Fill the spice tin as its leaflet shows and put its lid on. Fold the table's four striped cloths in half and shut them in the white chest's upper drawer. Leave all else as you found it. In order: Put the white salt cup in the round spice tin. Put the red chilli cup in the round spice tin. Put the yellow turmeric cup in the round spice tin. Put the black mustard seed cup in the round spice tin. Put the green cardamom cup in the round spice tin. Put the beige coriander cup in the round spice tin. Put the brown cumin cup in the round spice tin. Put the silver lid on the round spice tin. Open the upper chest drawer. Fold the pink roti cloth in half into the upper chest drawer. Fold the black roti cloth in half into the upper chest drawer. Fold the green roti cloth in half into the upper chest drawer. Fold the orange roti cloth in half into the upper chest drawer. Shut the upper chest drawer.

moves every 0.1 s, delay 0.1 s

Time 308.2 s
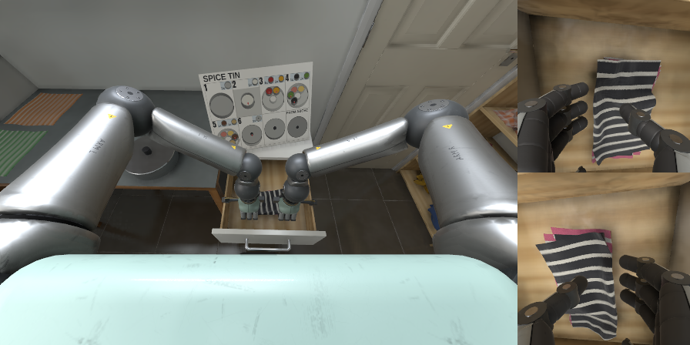C558 R529671312500599511498511401037t500472645i523526647m500526647r477526647e591562317 L493670315500599511501489599037t500528645i523474647m500473646r477474647e434559322 E500558

hold
hold
R500499499
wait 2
R500500500499500500500
R500502502498500500500
R499505505495500500500
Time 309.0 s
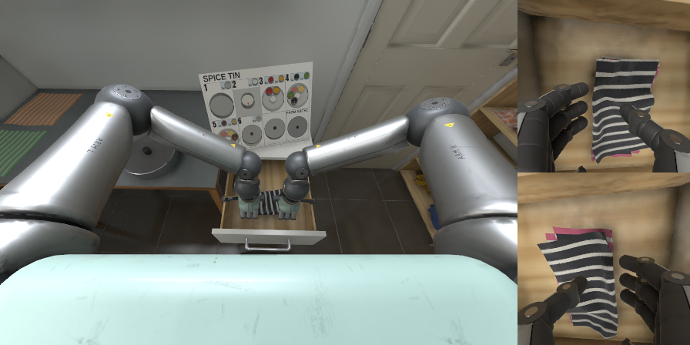C558 R529672313500600508498508400037t500472645i523526647m500526647r477526647e591562317 L493670315500599511501489599037t500528645i523474647m500473646r477474647e434558322 E500558

R499507508493500500500
R499509509492500500500e497502501
R499509509491500500500e495501502
R500509510491500500500
R500508509492500500500
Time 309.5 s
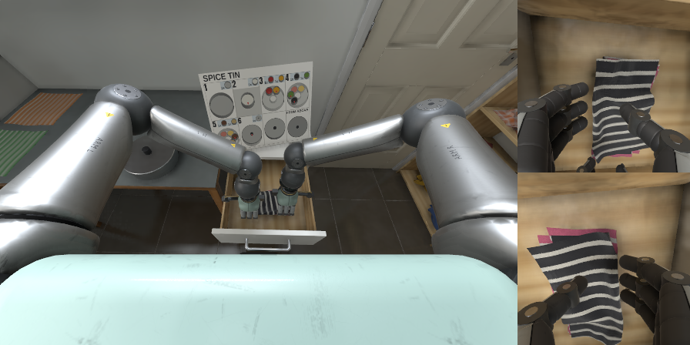C558 R529676317500600494498494400037t500472645i523526647m500526647r477526647e590563318 L493670315500599511501489599037t500528645i523474647m500473646r477474647e434558322 E500558

R499508508493500500500
R499508507494500500500
R500508504496500500500 L499499499
R500508501
R500508499
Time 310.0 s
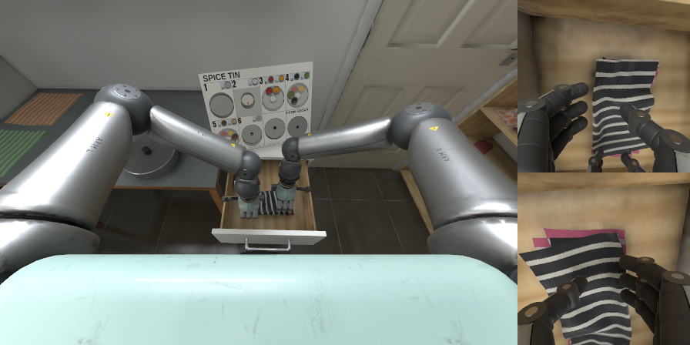C558 R528681320500599484498484401037t500472645i523526647m500526647r477526647e586566318 L493670315500599511501489599037t500528645i523474647m500473646r477474647e434558322 E500558

R500508499
R500508500
R500507500
R500507499
R500507499
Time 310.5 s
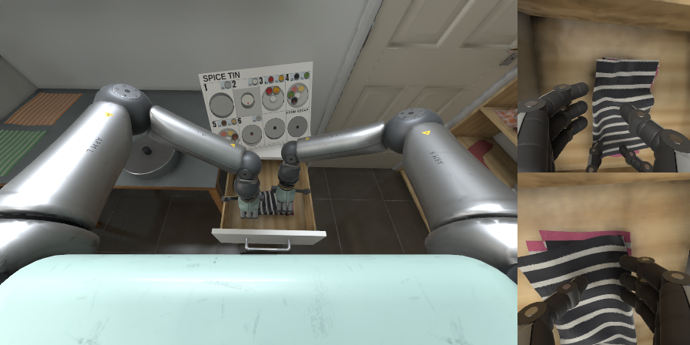C558 R528685320500599484498484401037t500472645i523526647m500526647r477526647e585569318 L493670315500599511501489599037t500528645i523474647m500473646r477474647e434558322 E500558

R500505499
hold
R499500499
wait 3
R500499499
R500499498
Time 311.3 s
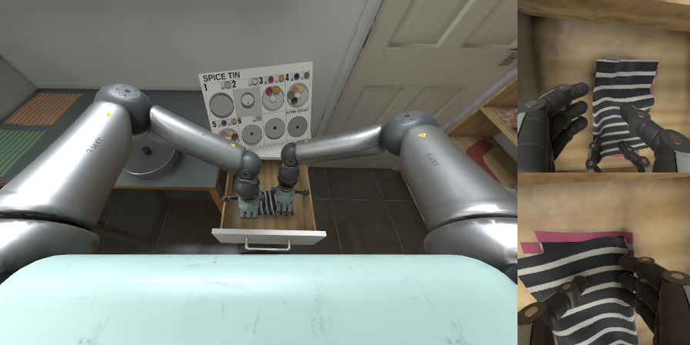C558 R528687320500599484498484401037t500472645i523526647m500526647r477526647e585570318 L493670315500599511501489599037t500528645i523474647m500473646r477474647e434558322 E500558

R500499497
R500499496
R500500496
R500500496
R500499496
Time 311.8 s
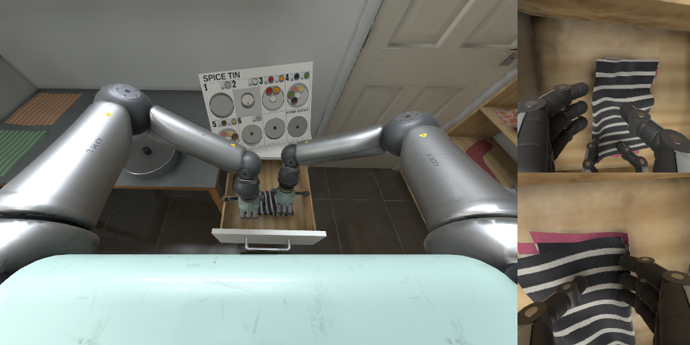C558 R528687318500599484498484401037t500472645i523526647m500526647r477526647e585570317 L493670315500599511501489599037t500528645i523474647m500473646r477474647e434558322 E500558

R500499496
R500499496
R500499496
R500499497
R499500498
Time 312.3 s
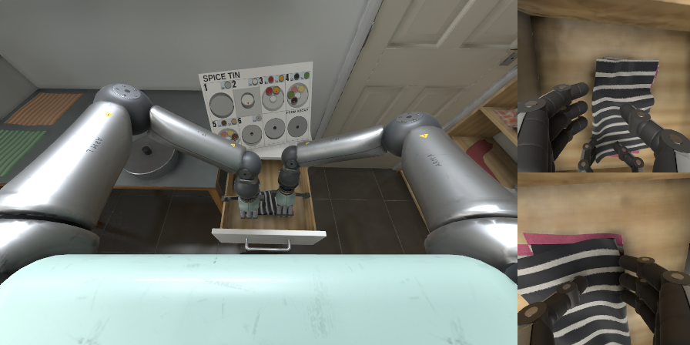C558 R529687317500599484498484401037t500472645i523526647m500526647r477526647e586570317 L493670315500599511501489599037t500528645i523474647m500473646r477474647e434558322 E500558

R499500498
hold
R500499499
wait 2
R500500500
R500501501
R500502501
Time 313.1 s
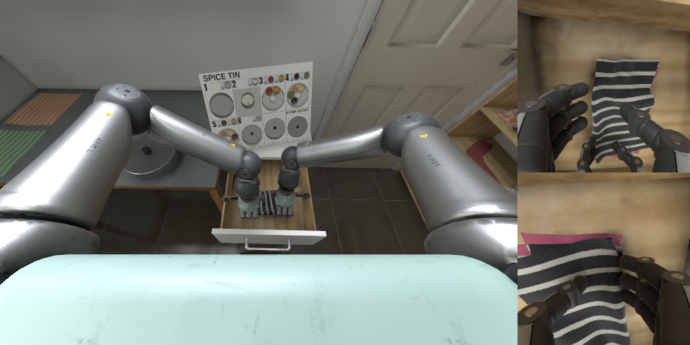C558 R528687317500599484498484401037t500472645i523526647m500526647r477526647e586571317 L493670315500599511501489599037t500528645i523474647m500473646r477474647e434558322 E500558

R500502501
R500502501
R499502501
hold
R500500500
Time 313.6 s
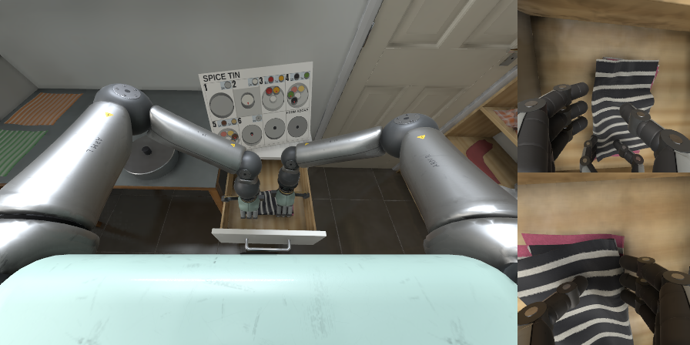C558 R528689318500599484498484401036t500472645i523527647m500526647r477526647e585571317 L493670315500599511501489599037t500528645i523474647m500473646r477474647e434558322 E500558

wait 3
R500500498
R500500497
R500500496
R500500496
R500500495
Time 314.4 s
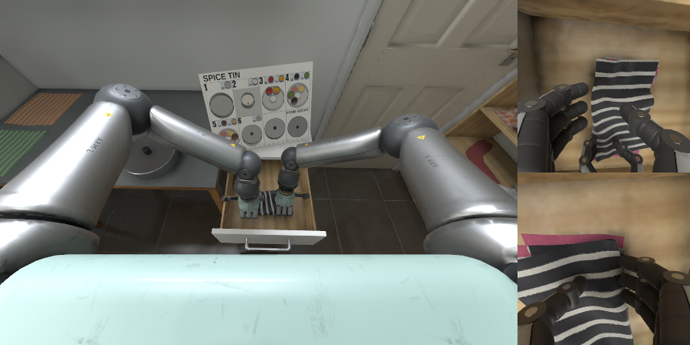C558 R528689317500599485498485401037t500472645i523527647m500526647r477526647e586571317 L493670315500599511501489599037t500528645i523474647m500473646r477474647e434558322 E500558

R500500495
R500500495
R500500496
R500500496
R500500497
